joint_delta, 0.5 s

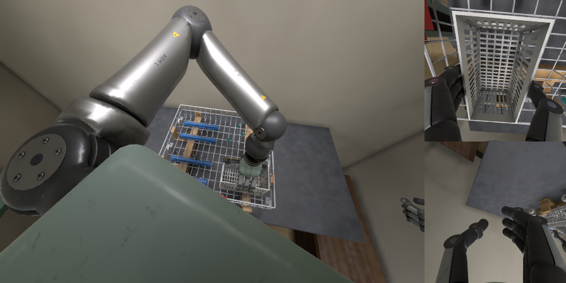R joints 113 98 -114 107 -55 18 -44, 494 -451 266, 46 45 -77, -81 57 -16, 25, tips 0 -22 145, 23 20 147, 0 21 146, -23 20 147. L joints 100 13 -114 124 -64 -4 39, 351 25 158, -1 -3 -100, 93 37 -2, 104, tips 0 64 145, 23 -58 147, 0 -57 146, -23 -57 146. Torso joints 851. Base. Camera 112 34 733, 45 29 -85, 54 -84 0

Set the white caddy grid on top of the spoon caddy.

Rt500500500i500501500m500500500r500500500 L499500500500500500500521t500508500i500489500m500488500r500489500 B500500500
